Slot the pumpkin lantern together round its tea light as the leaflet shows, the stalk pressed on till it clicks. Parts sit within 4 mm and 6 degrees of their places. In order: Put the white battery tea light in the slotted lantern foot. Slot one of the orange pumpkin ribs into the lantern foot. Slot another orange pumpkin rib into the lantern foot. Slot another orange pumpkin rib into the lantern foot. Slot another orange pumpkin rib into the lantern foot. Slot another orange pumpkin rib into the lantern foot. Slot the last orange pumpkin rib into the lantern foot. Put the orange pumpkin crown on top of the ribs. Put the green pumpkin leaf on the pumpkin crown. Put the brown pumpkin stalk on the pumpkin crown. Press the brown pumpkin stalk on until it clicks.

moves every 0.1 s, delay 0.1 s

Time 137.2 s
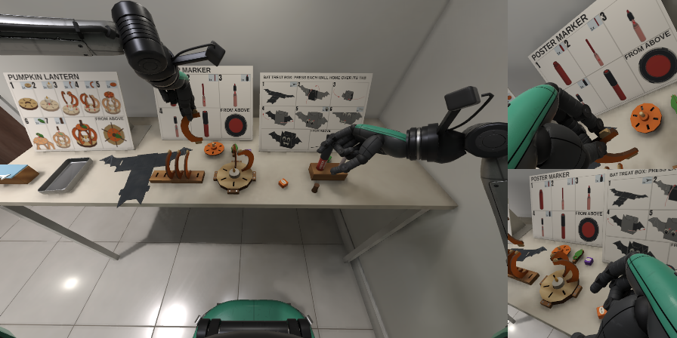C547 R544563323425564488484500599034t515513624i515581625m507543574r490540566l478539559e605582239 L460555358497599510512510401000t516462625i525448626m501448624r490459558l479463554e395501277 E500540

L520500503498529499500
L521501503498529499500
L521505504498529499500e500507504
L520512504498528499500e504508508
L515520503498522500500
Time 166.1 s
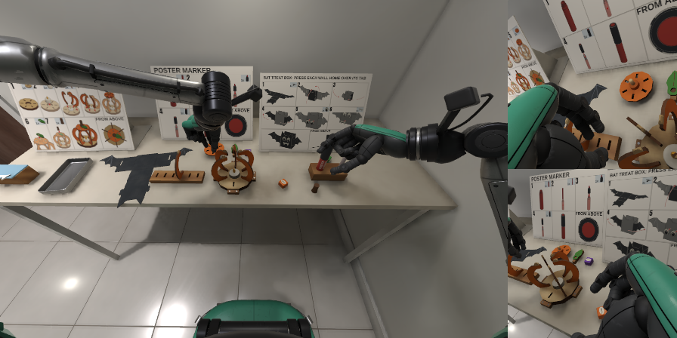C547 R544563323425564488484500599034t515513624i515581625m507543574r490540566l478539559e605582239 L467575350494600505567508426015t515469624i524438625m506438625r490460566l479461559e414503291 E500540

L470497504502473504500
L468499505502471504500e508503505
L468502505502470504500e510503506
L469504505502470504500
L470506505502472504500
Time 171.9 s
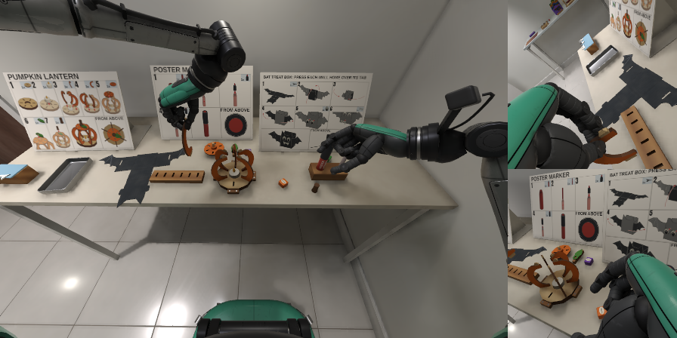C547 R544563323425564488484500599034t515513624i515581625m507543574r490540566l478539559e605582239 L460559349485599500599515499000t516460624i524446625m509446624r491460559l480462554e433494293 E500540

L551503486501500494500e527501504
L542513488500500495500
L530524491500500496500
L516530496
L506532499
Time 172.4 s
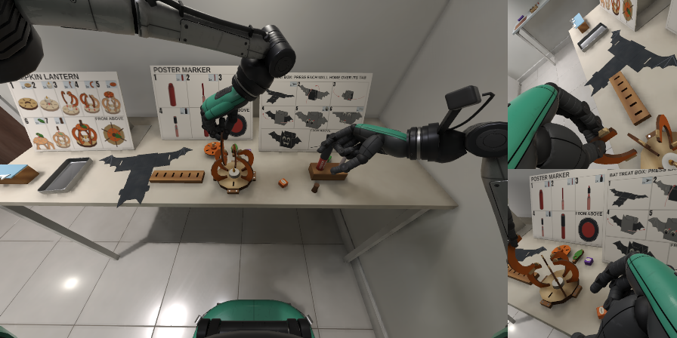C547 R544563323425564488484500599034t515513624i515581625m507543574r490540566l478539559e605582239 L482566343493600501600507499000t516460624i524446625m509446624r491460559l480462554e444498297 E500540

L500533500
L500532500
L500529500
L500524500
L499514500
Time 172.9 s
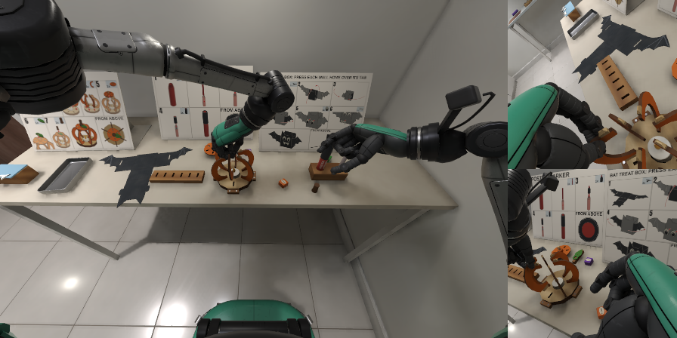C547 R544563323425564488484500599034t515513624i515581625m507543574r490540566l478539559e605582239 L483582343493600501600507499000t516460624i524446625m509446624r491460559l480462554e446506300 E500540

hold
hold
hold
L501501500
L501504500499501499500
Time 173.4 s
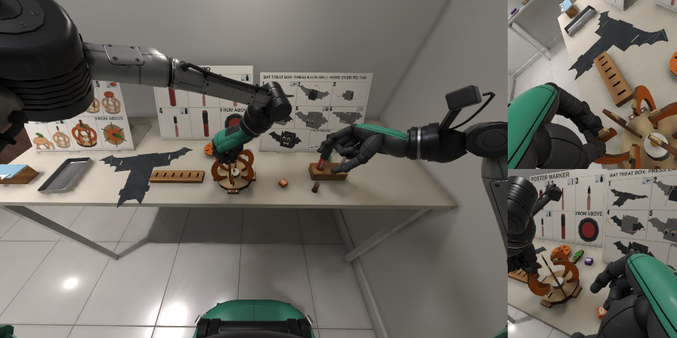C547 R544563323425564488484500599034t515513624i515581625m507543574r490540566l478539559e605582239 L483585343493600501600507499000t516460624i524446625m509446624r491460559l480462554e446507300 E500540

L501506500
L500506500
L500507500
L500508500
L500508500
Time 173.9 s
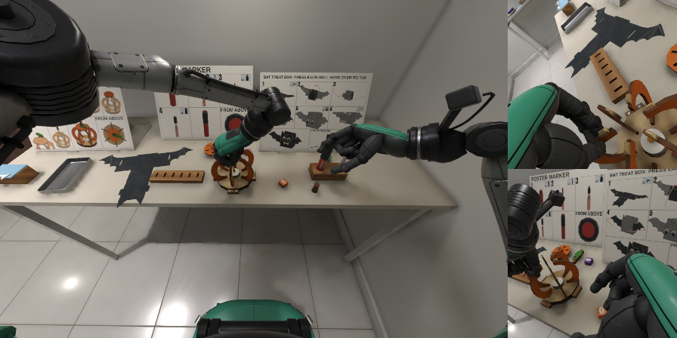C547 R544563323425564488484500599034t515513624i515581625m507543574r490540566l478539559e605582239 L483588343494600500600506498000t516460624i524446625m509446624r491460559l480462554e446509301 E500540

L500507500
L500505500
hold
hold
hold
Lt502478491i497510496m497510495l500500501
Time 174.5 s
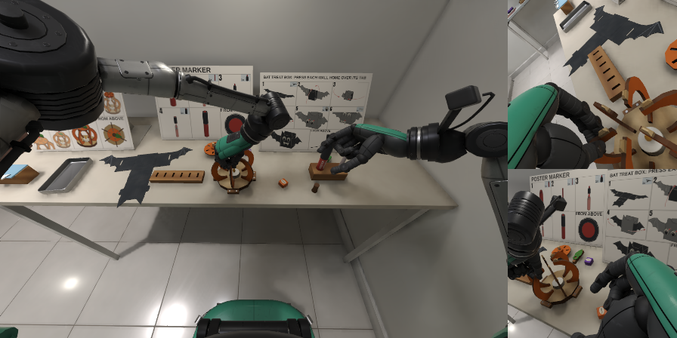C547 R544563323425564488484500599034t515513624i515581625m507543574r490540566l478539559e605582239 L483590343494600501600506498000t516460624i523446625m509446625r491460559l479462554e446510301 E500540

Lt501492498i499504499m499504499l500500501
Lt500501500i500499500m500499500l500500499
Lt500501500l500500499
Lt500501499i500498499m500498499
Lt500501500i500498500m501498500
Lt500505500i500494500m501494500r500500501l501500501
Lt500506500m500495500r500500502l501500502
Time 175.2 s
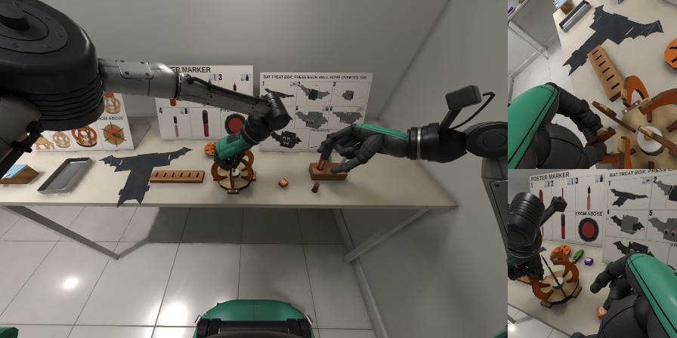C547 R544563323425564488484500599034t515513624i515581625m507543574r490540566l478539559e605582239 L483591343494600501600506498005t516463624i524443625m510443625r491460559l479462554e446510301 E500540

Lt500504500m498496500l500499504
Lr499499504
Lm498500500r499500504l500500502
Lt499500500r500499503l500500502
Lm499500500r500500502
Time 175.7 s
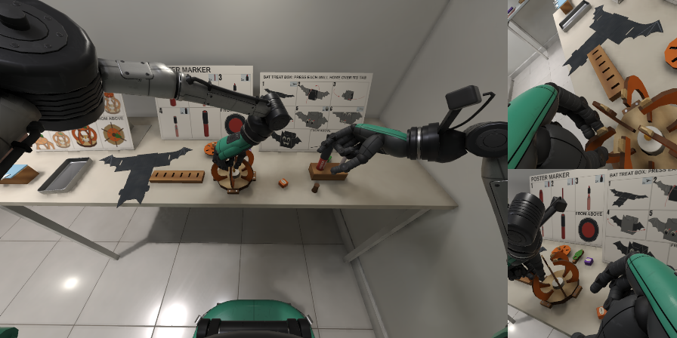C547 R544563323425564488484500599034t515513624i515581625m507543574r490540566l478539559e605582239 L483591343494600501600506498015t516468624i524438625m507438625r490460564l479462558e446510301 E500540

Lr500500502
L500498500l500499501
L500489500
L499479499500501500500
L494471497503507499500
L488469495507514498500
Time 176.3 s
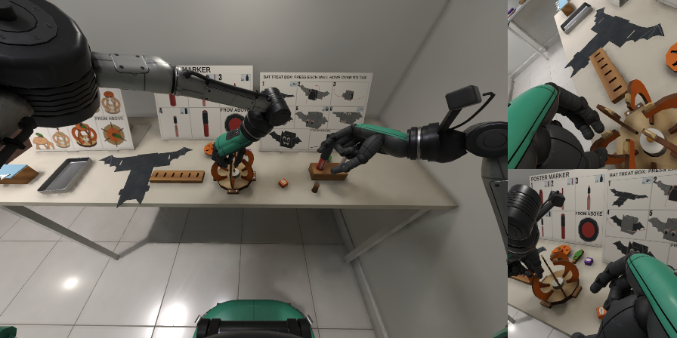C547 R544563323425564488484500599034t515513624i515581625m507543574r490540566l478539559e605582239 L483585343494600501600506496015t515468624i524438625m507438625r490460566l478461560e443505300 E500540

L479477492510520496500e459469483
L474488490512525495500
L472495489512527494500
L474497490510527492500
L476499491508527490500e430513469
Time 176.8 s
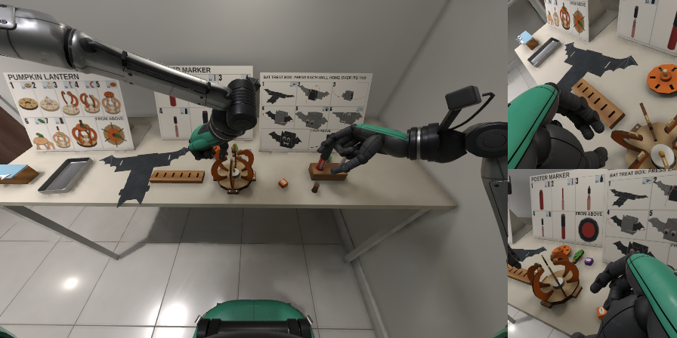C547 R544563323424564488484500599034t515513624i515581625m507543574r490540566l478539559e605582239 L472577340508598520590501457015t515468624i524438625m507438625r490460566l478461560e416495288 E500540

L478499493507527488500e424533463
L480500494506527487500e428537454
L481500495506527486500e438542446
L483500496505527485500e449544442
L483502497503527485500e462540443
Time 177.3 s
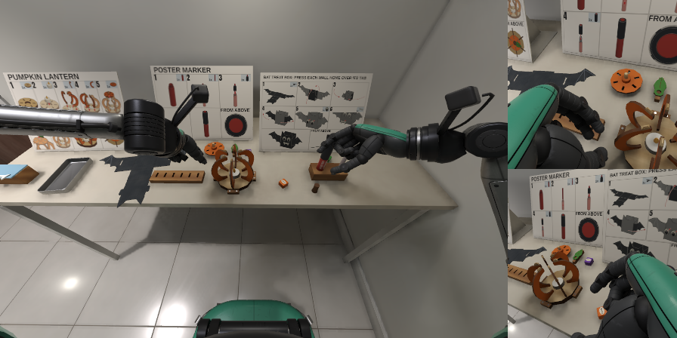C547 R544563323425564488484500599034t515513624i515581625m507543574r490540566l478539559e605582239 L462576337541589519557491419015t515468624i524438625m507438625r490460566l478461560e382514264 E500540

L484501498502527485500e474534449
L484502499502526484500
L485502500502523485500
L487501502501521486500
L488501502501521487500
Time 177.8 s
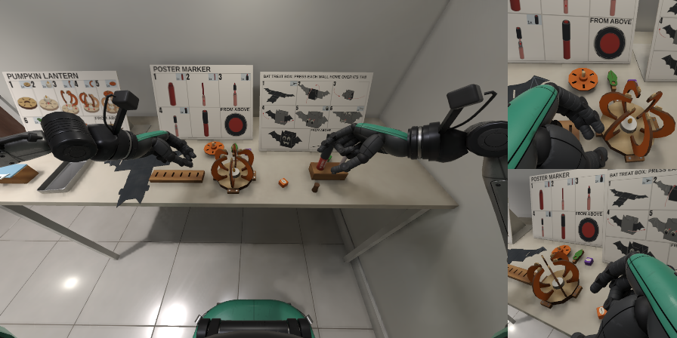C547 R544562323425564488484500599034t515513624i515581625m507543574r490540566l478539559e605582239 L456576334567574496511485402015t515468624i524438625m507438625r490460566l478461560e373526245 E500540

L488502502501521487500
L489502501501521487500e503506509
L489502501501523486500e505506517
L490503500501526485500e508507527
L491501501501526485500e511509533
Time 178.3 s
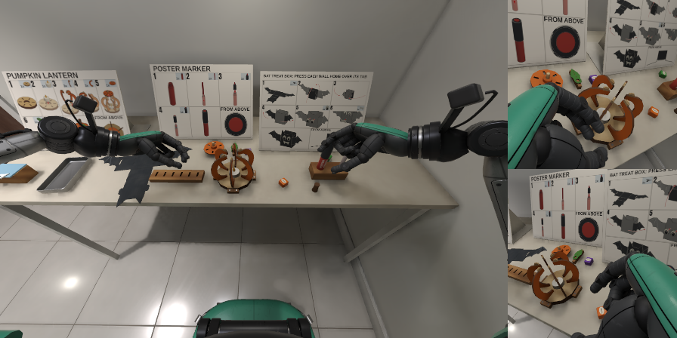C547 R544563323425564488484500599034t515513624i515581625m507543574r490540566l478539559e605582239 L450577333576556467468488406015t515468624i524438625m507438625r490460566l478461560e375529252 E500540

L491502500501525485500e513515533
L493501500501520487500e513515528
L495501500501514491500e511513520
L498500499501508496500e506508510
hold
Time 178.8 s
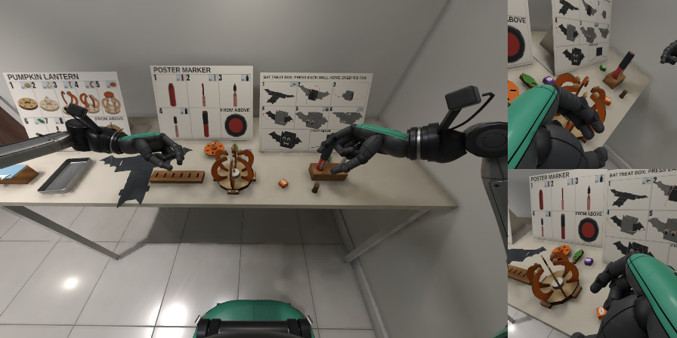C547 R544563323425565488484500599034t515513624i515581625m507543574r490540566l478539559e605582239 L446578333570541442436500423015t515468624i524438625m507438625r490460566l478461560e381536265 E500540

hold
hold
hold
B505502500
B513505500
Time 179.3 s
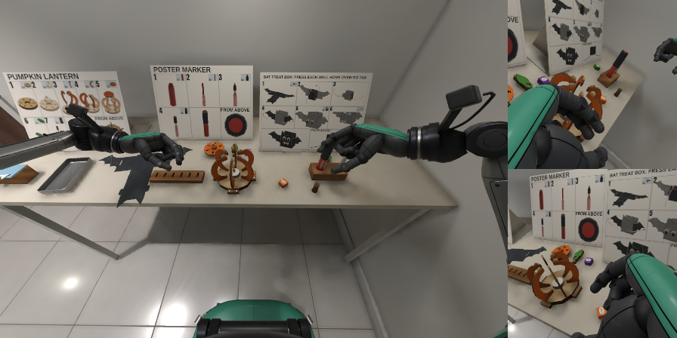C547 R544563323425564488484500599034t515513624i515581625m507543574r490540566l478539559e605582240 L446577333569541441435500424015t515468624i524438625m507438625r490460566l478461560e380536265 E500540

L499501502 B522508499
L498503504499500499500 B529510499
B534512500
B536513500
B535513499
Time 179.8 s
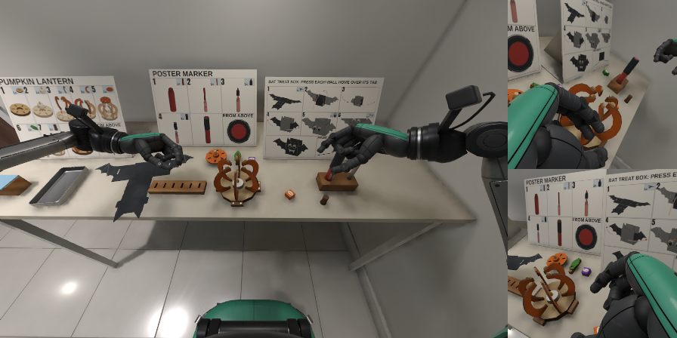C547 R544563323425564488484500599034t515513624i515581625m507543574r490540566l478539559e605582239 L446577332570540441435500424015t515468624i524438625m507438625r490460566l478461560e381536265 E500540

B531512499
B525509500
B517506500
hold
hold
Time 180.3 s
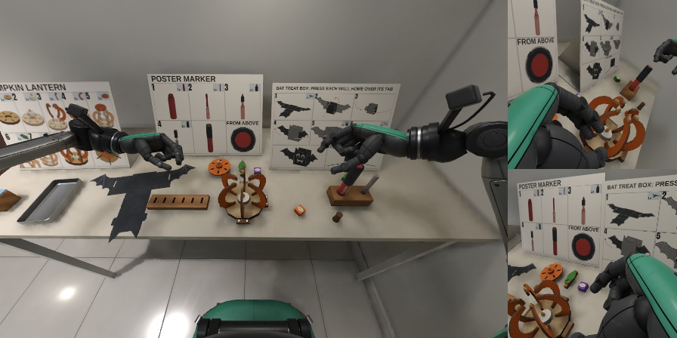C548 R544563322425564487484500599034t515513624i515581625m507543574r490540566l478539559e606582238 L446578332570540441435500424015t515468624i524438625m507438625r490460566l478461560e381536264 E500540

hold
hold
hold
hold
hold
